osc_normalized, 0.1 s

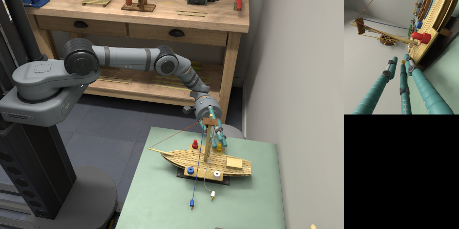R 687 -9 91, 34 -94 3, -80 -30 -52, 25. Base. Camera 650 -666 801, -14 73 -67, 98 19 0

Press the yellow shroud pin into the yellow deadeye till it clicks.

[-0.005, 0.014, 0.004, 0.000, 0.000, 0.000, 0.57, 0.000, 0.000, 0.000]
